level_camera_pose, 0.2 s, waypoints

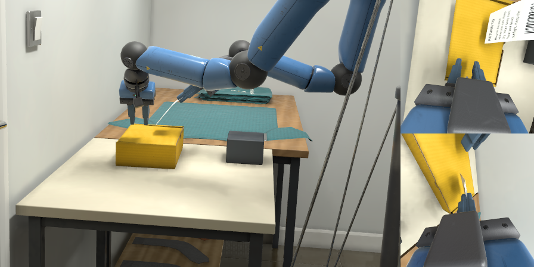R -41 328 1994, -76 64 5, -64 -77 5, 0. L -159 380 1894, 3 87 49, 100 0 -6, 28. Base. Camera 510, 1 21 98, 100 -4 0
R490582748424564505436423505000 L460595724503587549600500494028 B500500500

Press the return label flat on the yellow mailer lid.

R476585745423564505436423505000
